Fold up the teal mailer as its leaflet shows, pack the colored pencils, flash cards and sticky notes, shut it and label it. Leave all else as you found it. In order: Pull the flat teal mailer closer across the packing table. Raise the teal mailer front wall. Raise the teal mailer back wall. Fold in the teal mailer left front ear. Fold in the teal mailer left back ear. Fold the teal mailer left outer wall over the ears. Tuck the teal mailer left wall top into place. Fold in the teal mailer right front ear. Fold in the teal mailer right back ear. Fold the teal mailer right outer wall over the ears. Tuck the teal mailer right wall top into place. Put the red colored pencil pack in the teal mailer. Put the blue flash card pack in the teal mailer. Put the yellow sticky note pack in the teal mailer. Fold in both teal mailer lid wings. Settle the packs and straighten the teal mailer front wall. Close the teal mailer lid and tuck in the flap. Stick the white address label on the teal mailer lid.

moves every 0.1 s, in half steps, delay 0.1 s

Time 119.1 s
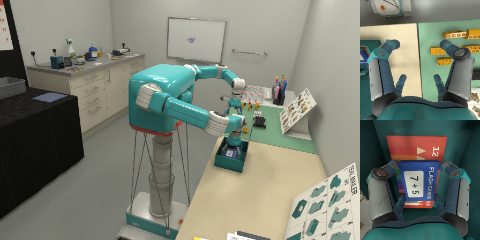C525 R586681525500600500539500408102t500441624i554500624m500556623r444500624e546607469 L597648594500600500462500593100t500557623i557500623m500444623r443500623e581592664

Rt500499500
Rt500501500i501500500
Rr501500500
hold
R500480500
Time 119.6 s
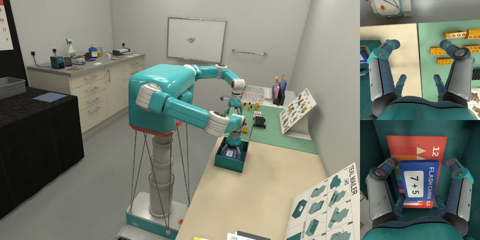C525 R586681525500600500539500408111t500438623i562500623m500562623r438500624e546607469 L597648594500600500462500593100t500557623i557500623m500444623r443500623e581592664

R498446500
R491418492
R481404480
R470418460500498500500
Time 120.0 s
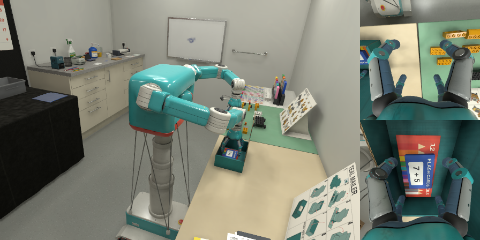C525 R584665523500600500539500408111t500438623i562500623m500562623r438500623e546599463 L597648594500600500462500593100t500557623i557500623m500444623r443500623e581592664

R463448435500494500500e480462430
R458476414500486502500
R455486399500476502500
R451492386500466500500
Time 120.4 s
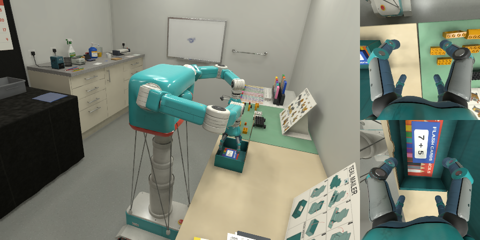C525 R575658505500600500549500413111t500438623i562500623m500562623r438500623e538592445 L597648594500600500462500593100t500557623i557500623m500444623r443500623e581592664

R450496380500458500500
R449496375500456500500e413478404
R451496376500458500500e411474418
R451498376500462502500
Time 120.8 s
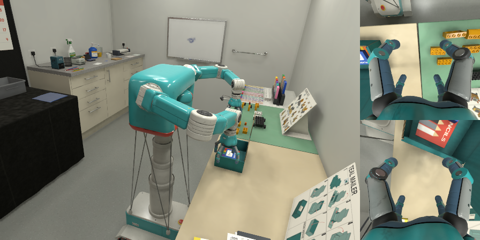C525 R564658478501600500574500433111t500438623i562500623m500562623r438500623e519588424 L597648594500600500462500593100t500557623i557500623m500444623r443500623e581592664

R452498376500468502500
R453498372500472500500
R452502368500474500500
R451502364498474500500e396470468
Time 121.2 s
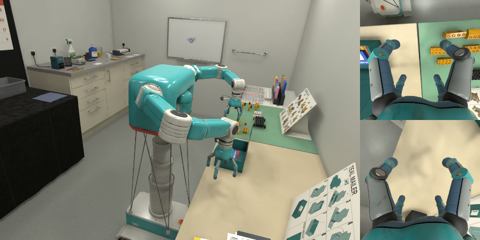C525 R553658450500600501587500451111t500438623i562500623m500562623r438500623e495584411 L597648594500600500462500593100t500557623i557500623m500444623r443500623e581592664

R449502359498476500500
R450504357500476500500
R451504360500478500500
R456502367498480500500
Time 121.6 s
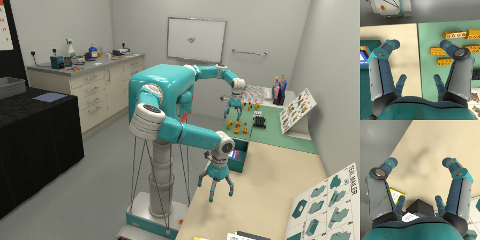C525 R542659419500600501594500466111t500438623i562500623m500562623r438500623e476579408 L597648594500600500462500593100t500557623i557500623m500444623r443500623e581592664

R457502373498482500500
R461504384500484500500
R465504397500486500500
R468502413500488500500e492496501
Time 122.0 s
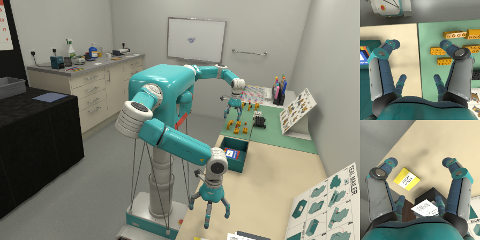C525 R533660393500600501598500478111t500438623i562500623m500562623r438500623e469579408 L597648594500600500462500593100t500557623i557500623m500444623r443500623e581592664

R475500431498490500500
R484500455498492500500
R493500481
hold
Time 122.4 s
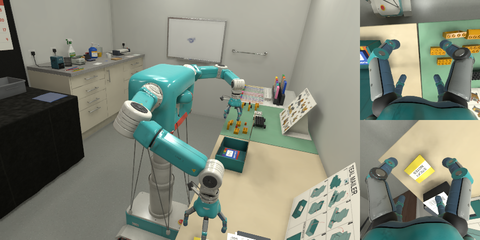C525 R529661382500600500599500483111t500438623i562500623m500562623r438500623e469578408 L597648594500600500462500593100t500557623i557500623m500444623r443500623e581591664

hold
hold
R498498502
R498500500t500504500i496500500m500496500r503500500
R493514495500502500500t500505500i495500500r504500500
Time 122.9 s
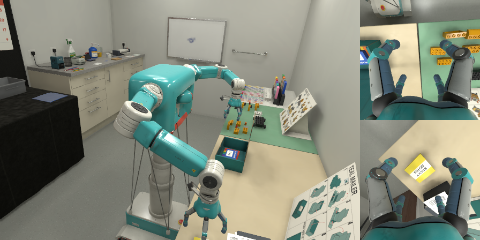C525 R529661382500600500599500483110t500438623i561500623m500562623r439500623e469579408 L597648594500600500462500593100t500557623i557500623m500444623r443500623e581591664

R487530492m500496500r504500500
R487544492500502500500t500503500i496500500m500496500r504500500
R493554495
R498560498t500500501i495500500m500496500r504500500
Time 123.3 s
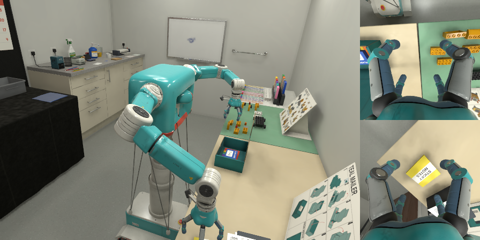C525 R527671380500600500598500482100t500443623i556500623m500557623r443500623e470583408 L597648594500600500462500593100t500557623i557500623m500444623r443500623e581591664

R502562498t500511501i481500500m500481500r519500500
R508548499t500501500i496500500m500496500r504500500
R512530500i504500500m500503500r497500500
R510520500
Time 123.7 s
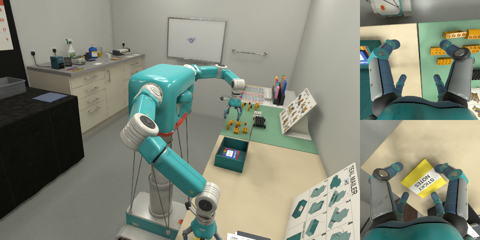C525 R529682380500600500598500482090t500446624i549500624m500549624r451500624e475590407 L597648594500600500462500593100t500557623i557500623m500444623r443500623e581591664

R508516499
R506508499
hold
Rr499500500
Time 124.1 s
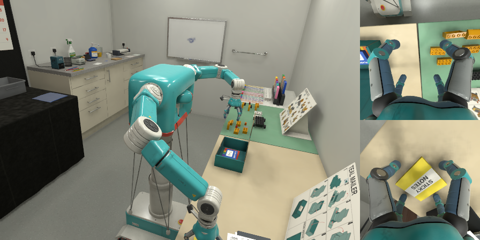C525 R531684380500600499598500482097t500444623i555500623m500554623r445500623e477592408 L597648594500600500462500593100t500557623i557500623m500444623r443500623e581591664

Rm500502500r499500500
Rt500506500i496500500m500497500r503500500
Rt500513500i489500500m500489500r511500500
Ri489500500
R498502502i488500500m500489500r512500500
Rt500504500i488500500m500488500r512500500
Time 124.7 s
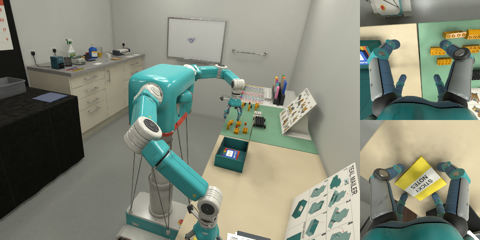C525 R531684380500600499598500482078t500456623i547500623m500547623r452500623e477592408 L597648594500600500462500593100t500557623i557500623m500444623r443500623e581591664

Ri488500500m500488500r512500500
Rt500492500i501500500m500501500r512500500
Rt500503499i496500499m500496499r503500499
Rt500508498i489500498m500489498r511500498
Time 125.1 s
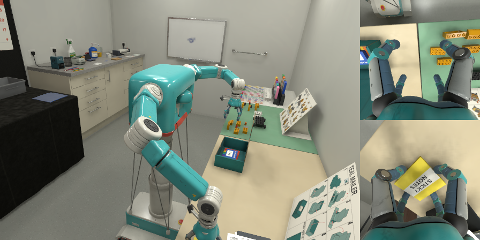C525 R531684379500600499598500482077t500454624i544500624m500544624r458500624e477592408 L597648594500600500462500593100t500557623i557500623m500444623r443500623e581591664

R497504504502502500500t500515497i481500496m500481496r517500496
Rt500512498i480500496m500481496r518500496
Ri481500497
Rr517500497
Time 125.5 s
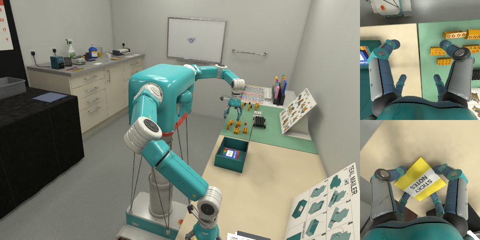C525 R531684379500600500598500481071t500458623i543500623m500542623r459500623e477592408 L597648594500600500462500593100t500557623i557500623m500444623r443500623e581591664

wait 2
R491490505
R484476507
R482460509
R481446515
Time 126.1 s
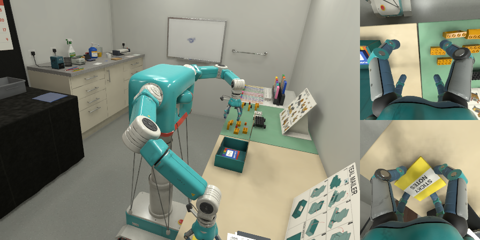C525 R529681381500600500598500481071t500458623i543500623m500542623r459500623e473588407 L597648593500600500462500593100t500557623i557500623m500444623r443500623e581591664

R490426533
R503414551
R519422576500502500500e485454505
R532440597500504500500
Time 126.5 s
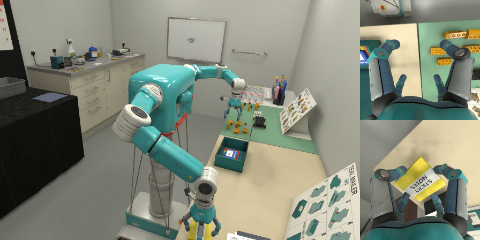C525 R528667387500600500598500481071t500458623i543500623m500542623r459500623e467580408 L597648594500600500462500593100t500557623i557500623m500444623r443500623e581591664

R539464604500504502500
R540482606502506502500
R543490613502506500500
R545492617500504500500
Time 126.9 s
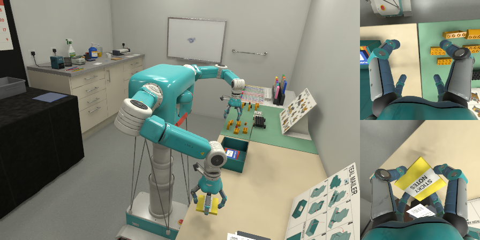C525 R537659413500600500597500477071t500458623i543500623m500542623r459500623e473578408 L597648594500600500462500593100t500557623i557500623m500444623r443500623e581592664

R546492620500504500500
R548494620502506500500e578520507
R548496622502506498500i481501497m499482497r517501497e587518515
R548496622500506498500i481501497m499482497r517501497e597520525
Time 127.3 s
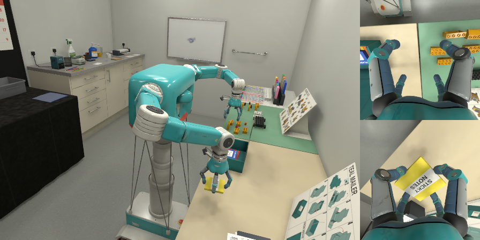C525 R548658439500600500596500474071t500458623i543500623m500542623r459500623e489582410 L597648594501600500462500593100t500557623i557500623m500444623r443500623e581591664

R548496624500506500500i481501497m499482497r517501497
R548494620500504500500i481501497m499482497r517501497
R549498618500504500500i481501497m499482497r518501497
R550498620500506500500i481501497m499482497r518501497
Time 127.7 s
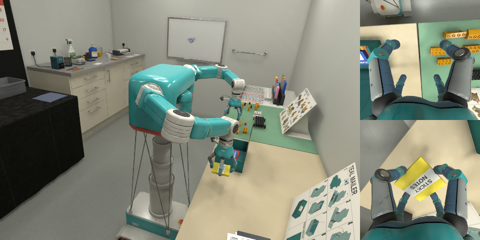C525 R560658466500600500595500470071t500458623i543500623m500542623r459500623e512587419 L597648594501600500462500593100t500557623i557500623m500444623r443500623e581591664

R549500624i481502497m499482497r517502497e598520576
R553500629502504498500i481502496m499482496r517502496e596516590
R554502631500504498500i481502496m499482496r517502496e592516603
R553504629500504500500i481502496m499482496r517502496e580516609
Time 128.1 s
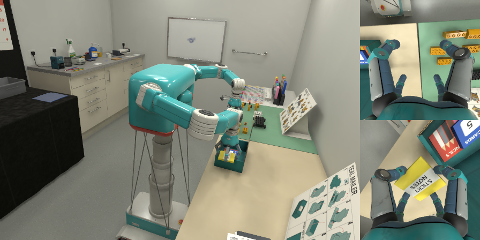C525 R572658493500600500594500467071t500458623i543500623m500542623r459500623e534591438 L597648594500600500462500593100t500557623i557500623m500444623r443500623e581592664

R550504622500504500500i481502497m499482497r517502497
R544504609500504498500i481502497m499482497r517502497
R534502587502504498500i481502497m499482497r517502497
R525500565i481502496m499482496r517502496
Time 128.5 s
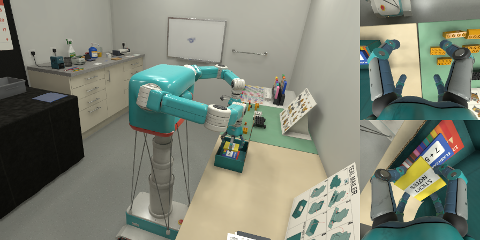C525 R583660519500600500593500464071t500458623i543500623m500542623r459500623e546594461 L597648594500600500462500593100t500557623i557500623m500444623r443500623e581592664

R514498535i481502496m499482496r517502496
R504498513i481502496m499482496r517502496
Ri481502496m499482496r517502496
Ri481502497m499482497r517502497
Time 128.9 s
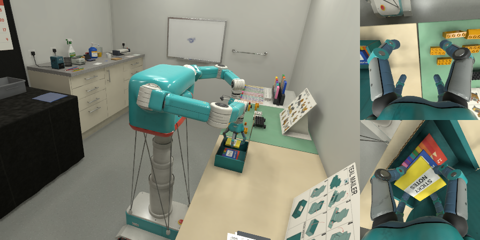C525 R586660525500600501593500463071t500458623i543500623m500542623r459500623e547595465 L597648594500600500462500593100t500557623i557500623m500444623r443500623e581592664

R498502500i481502496m499482497r517502497
R500528498i481502496m499482497r517502497
R501554494498500500500i481502496m499482496r517502496
R499562496i481502496m499482496r517502496
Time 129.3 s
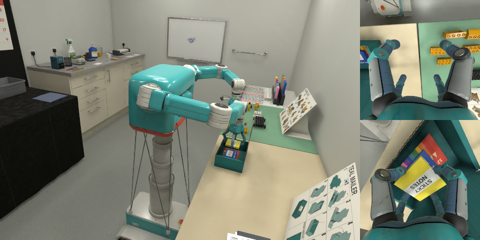C525 R586665525500600500593500463071t500458623i543500623m500542623r459500623e547599466 L597648594500600500462500593100t500557623i557500623m500444623r443500623e581592664

R498554500i481502496m499482496r518502496e496526510
R498540500i481502496m498482497r517502497
R500524500i481503496m498482497r517503497
R498512500i481503496m498482496r517503496
